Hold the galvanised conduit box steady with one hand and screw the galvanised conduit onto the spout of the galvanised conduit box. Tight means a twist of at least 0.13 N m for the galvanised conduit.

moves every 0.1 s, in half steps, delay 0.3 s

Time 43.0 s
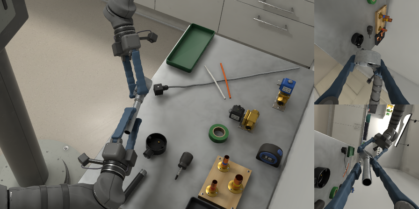C552 R490740427525500597450414512032e394718354 L494742446523556420532418452059e481678577

R500500500464500356500
R500500500466500356500
R500500500466500356500
R500500500466500354500
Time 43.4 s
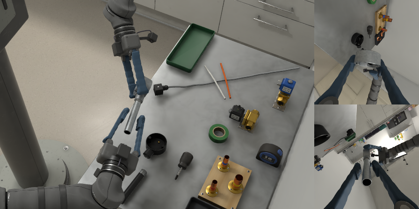C552 R490740427525500597405481525032e392724356 L494742446523556420532418452059e481678577

R500500500466500354500
R500500500466500356500e494524511
R500500500466502356500
R500500500464502356500
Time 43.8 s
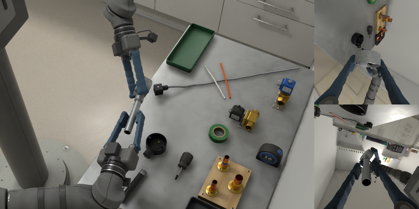C552 R490740427525500597429568518032e392729358 L494742446523556420532418452059e481678577

R500500500464502354500
R500500500464500354500
R500500500466500356500
R500500500466500356500
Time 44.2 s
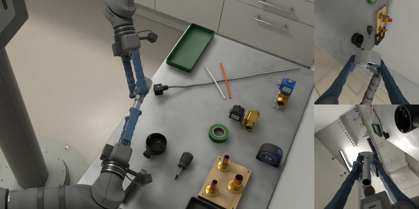C552 R490740427525500597501600500032e391733360 L493742446523556420532418452059e481678577

R500500500466500356500
R500500500464500354500
R500500500464500356500
R500500500464500356500
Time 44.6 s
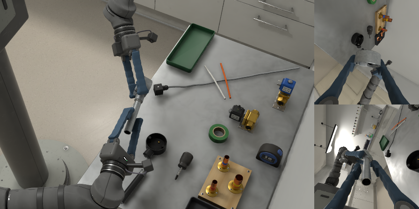C552 R490740427525500597573566481032e390737363 L493742446523556420532418452059e481678577

R500500500466500356500
R500500502467500362500
R500500500477500399500
R500500500486500444500
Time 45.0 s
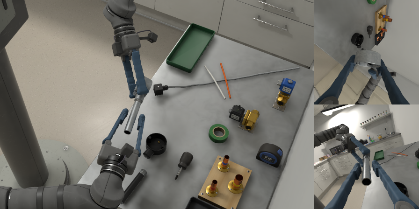C552 R490740427525500597596489475032e390741365 L494742446523556420532418452059e481678577

hold
R502498500499500494468
R500500500500500500500
R500500500
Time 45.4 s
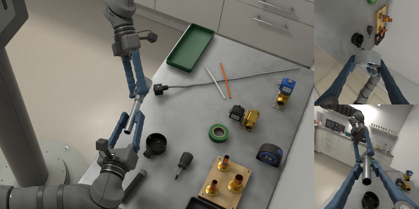C552 R490740427525500597582446478032e390743367 L494742446523556420532418452059e481678577

hold
hold
hold
R500500500502500508500
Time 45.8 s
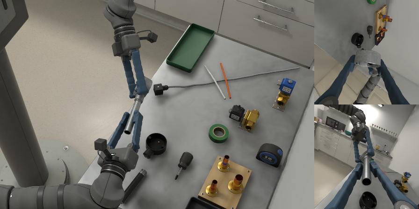C552 R490740427525500597581446478018e390743367 L494742446523556420532418452059e481678577

R500500500511500545500
R500500500521500590500
R500500500529498623500
R500500500533498638500
R500500500534500644500
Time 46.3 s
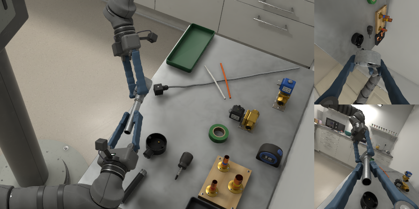C552 R490740427525500597587457477018e390742366 L494742446523556420532418452059e481678577

R500500500534500646500
R500500500534500646500
R500500500536500644500
R500500500536500644500
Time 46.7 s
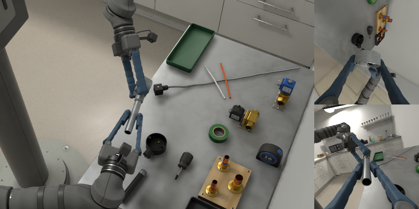C552 R490740427525500597587543477018e390739364 L494742446523556420532418452059e481678577

R500500500536500644500
R500500500536498646500e504468481
R500498500536498646500
R500500500536498646500
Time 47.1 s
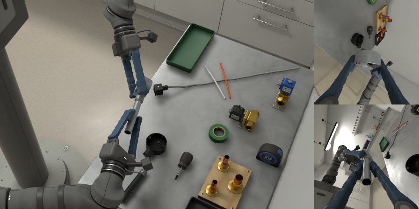C552 R490740427525500597538592490018e390735361 L494742446524556421532418452059e481678577

R500500500534500644500
R500500500534500644500
R500500500534500644500
R500500500534500646500
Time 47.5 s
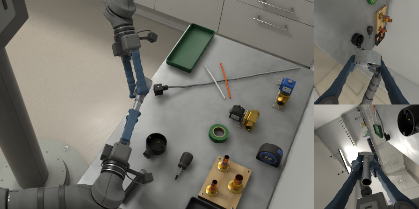C552 R490740427525499597450585514018e391730358 L494742446524556421532418452059e481678577

R500500500536500644500
R500500500536500644500
R500500500536498644500
R500500500534498646500
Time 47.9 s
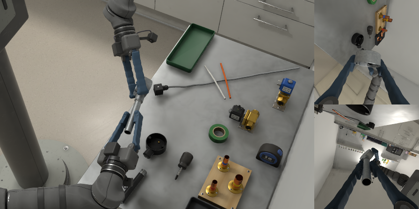C552 R490740427525500597407529524018e392725356 L494742446523556420532418452059e481678577

R500500500534498646500
R500500500534498646500
R500500500536500644500
R500500500536500644500
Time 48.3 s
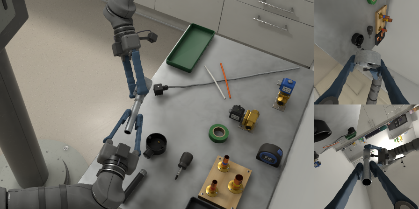C552 R491740427525500597417448521018e393720355 L494742446523556420532418452059e481678577

R500500500536500644500
R500500500536498646500
R500500500533498638513
R500500500525498599500
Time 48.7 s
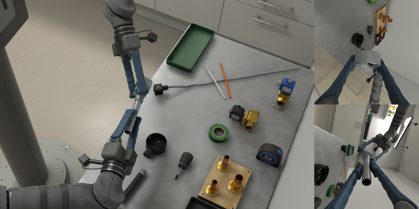C552 R490740427526500597482402505018e395714353 L493742446523556420532418452059e481678577

R500500500513500554500
hold
R500500500501500506500
hold
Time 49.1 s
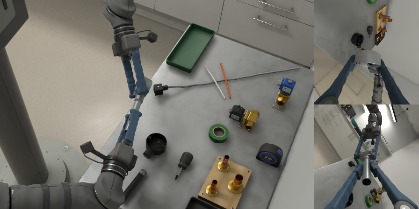C552 R491740427525500597549414487018e397710353 L494742446523556420532418452059e481678577

hold
hold
R498500500489500455500
R498500500477500409500e492518502
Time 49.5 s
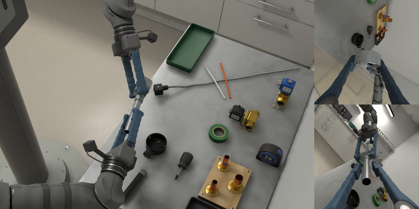C552 R491740427525500597553416486031e397710353 L494742446523556420532418452059e481678577

R498500500469500372500e488528502
R500498500467500360500
R500500500466500356500
R500500500466500356500
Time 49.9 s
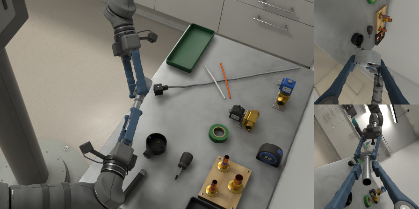C552 R490740427525500597518402495031e396712353 L493742446523556420532418452059e481678577

R500500500466500356500
R500500500466502356500
R500500500464502354500
R500500500464502354500
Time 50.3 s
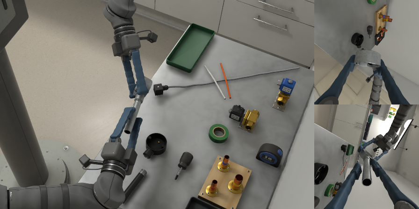C552 R490740427525500597434426516031e394718354 L494742446523556420532418452059e481678577

R500500500464500354500
R500500500466500356500
R500500500466500356500
R500500500466500356500
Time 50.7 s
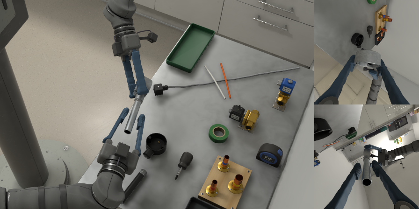C552 R490740427525500597403502525031e392724356 L494742446523556420532418452059e481678577

R500500500464500356500
R500500500464502356500
R500500500466502356500
R500500500466500354500
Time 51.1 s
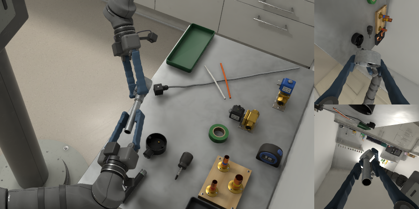C552 R490740427525500597436575516031e392729358 L494742446523556420532418452059e481678577

R500500500466500354500
R500500500464500356500
R500500500464500356500
R500500500464500356500
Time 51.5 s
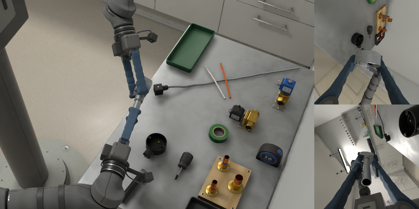C552 R490740427525500597511599497031e391734361 L494742446523556420532418452059e481678577

R500500500466500354500
R500502500466500356500
R500502500466500356500
R500500500466500356500
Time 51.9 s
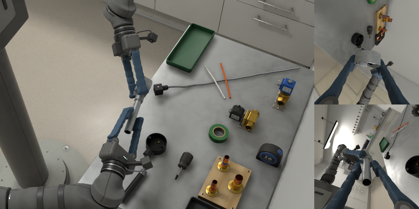C552 R490740427525500597572566481031e391738363 L494742446523556420532418452059e481678577

R500500500466500354500
R500500500467500362500
R500500500475500401500
R500500502486500444500
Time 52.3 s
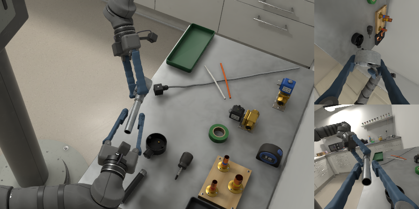C552 R490740427525500597594478475031e391742366 L494742446523556420532418452059e481678577

hold
R500500500499500494469
hold
hold
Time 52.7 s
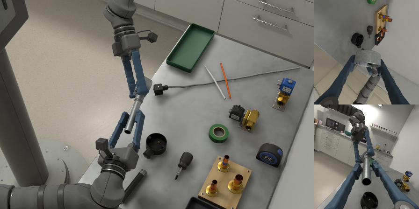C552 R490740427525500597581446479031e391743367 L494742446523556420532418452059e481678577

hold
hold
hold
R500500500502500508500
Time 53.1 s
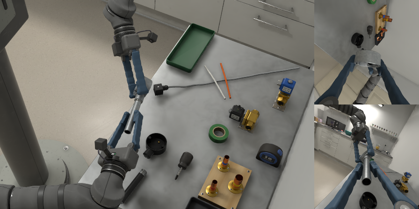C552 R491740427525500597581446479018e391743367 L494742446523556420532418452059e481678577

R500500500511500545500
R500500500521500590500
R500500500530500625500
R500498500533500638500e500476480
R500500500536500644500e500474480
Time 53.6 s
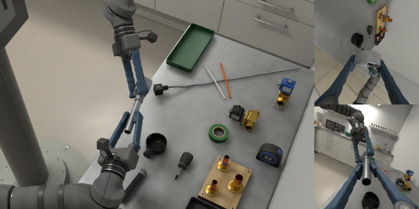C552 R491740427525500597593473476018e391742367 L494742446523556420532418452059e481678577

R500500500536500644500e500474480
R500500500534500646500e501476484
R500500500534498646500e503476483
R500500500534498646500
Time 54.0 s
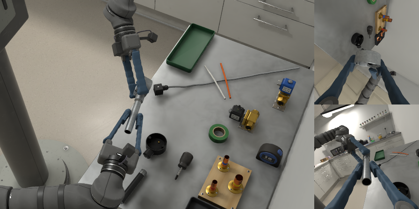C552 R491740427525499597587543477018e391739364 L494742446523556420532418452059e481678577

R500500500536500644500
R500500500534500644500
R500500500534500644500
R500500500534500646500
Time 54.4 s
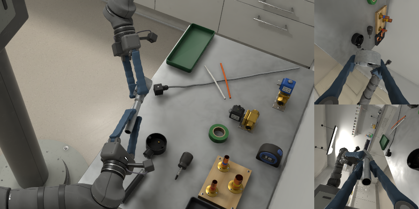C552 R491740427525500597518598496018e391735361 L494742446524556420532418452059e481678577

R500500500536500646500
R500500500536500646500
R500500500536500644500
R500500500534498644500
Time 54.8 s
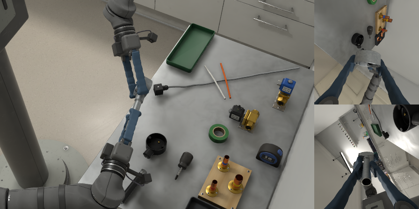C552 R491740427525500597450585513018e391731359 L494742446523556420532418452059e481678577

R500500500534498644500
R500500500534498646500
R500500500536500646500
R500500500536500646500
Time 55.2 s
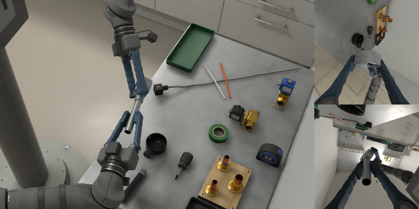C552 R491740428525500597404508525018e392726357 L494742446523556420532418452059e481678577

R500500500536500644500
R500500500534498644500
R500500500534498644500e514456491
R500500500534498644500
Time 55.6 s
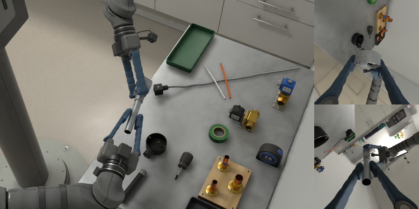C552 R491740427526500597430431518018e393721355 L494742446523556420532418452059e481678577

R500500500536500646500
R500500500536500646500
R500500500535500638513
R500500500525498599500
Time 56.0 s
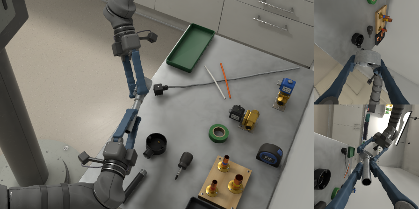C552 R491740428525500597492400502018e395714353 L493742446523556420532418452059e481678577

hold
R500500500504500520500
R498500500501500506500
hold
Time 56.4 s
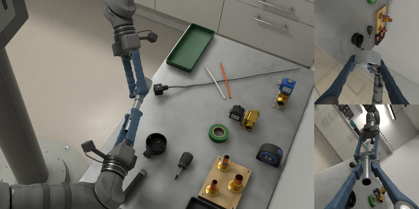C552 R491740428525500597552416486031e397710353 L494742446523556420532418452059e481678577

R500500500
hold
hold
hold
R500500500489500455500
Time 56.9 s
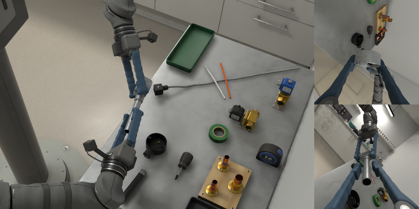C552 R491740428525500597553417486031e397709353 L494742446523556420532418452059e481678577

R500500500477500409500
R500500500469500372500
R500500500467500360500
R500500500466500356500
R500500500466502356500
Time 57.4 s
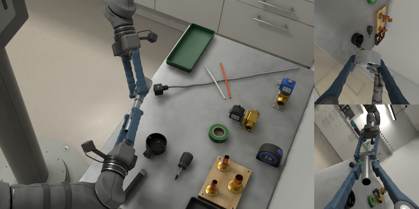C552 R491740428525500597519402495031e396712353 L494742446523556420532418452059e481678577

R500500500466502356500
R498500500464502356500
R500500500464500354500
R500500500464500354500
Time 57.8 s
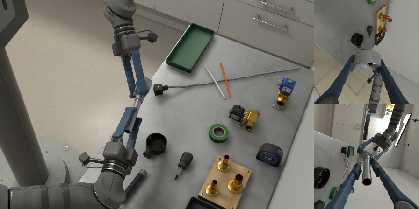C552 R491740428525500597442420515031e394719354 L494742446523556420532418452059e481678577

R500500500466500356500
R500500500466500356500
R500500500466500356500
R500500500464500356500
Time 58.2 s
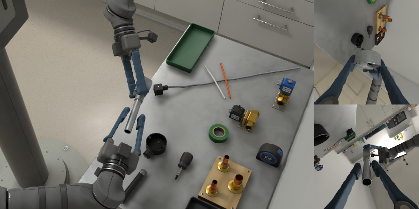C552 R491740428525500597404491525031e393724356 L494742446523556420532418452059e481678577

R500500500464502356500
R500500500466502354500
R500500500466500354500e494524511
R500500500466500354500
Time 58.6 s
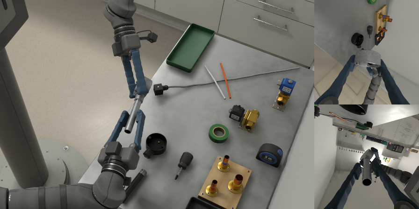C552 R491740428525500597428567518031e392730358 L494742446523556420532418452059e481678577

R500500500466500356500
R500502500466500356500
R500500500464500356500
R500500500464502356500
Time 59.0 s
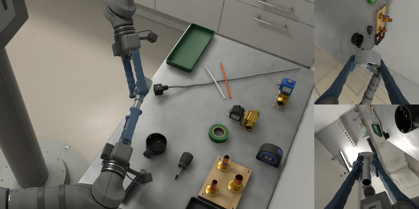C552 R491740428525500597491600502031e391734361 L494742446523556420532418452059e481678577

R498500500466500356500
R500500500466500356500
R500500500466500354500
R500498500466500354500
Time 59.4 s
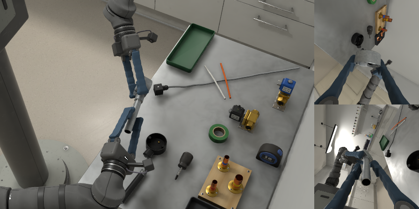C552 R491740428525500597565574483031e391738363 L493742446523556420532418452059e481678577

R500500502464500354500
R500500500465500362500
R500500500475500401500
hold
